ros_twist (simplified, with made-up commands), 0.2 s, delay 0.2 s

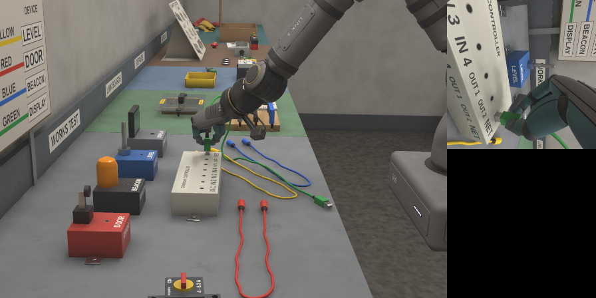R 542 -173 939, 6 -65 -76, 100 5 3, 3, tips 14 28 104, 15 48 106, 5 38 52. Base. Camera 474 1023 1290, 3 -96 -29, -100 -3 1

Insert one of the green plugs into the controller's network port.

twist: {linear: {x: -0.003, y: -0.001, z: -0.026}, angular: {x: 0.02, y: -0.24, z: 0.00}}
gripper: {position: 0.000}
thumb: {thumb_x: 0.015, thumb_y: 0.096, thumb_z: -0.070}
index: {index_x: 0.026, index_y: -0.085, index_z: -0.080}
middle: {middle_x: 0.000, middle_y: 0.000, middle_z: 0.000}
cmd_vel: {linear: {x: 0.000, y: 0.000}, angular: {z: 0.00}}
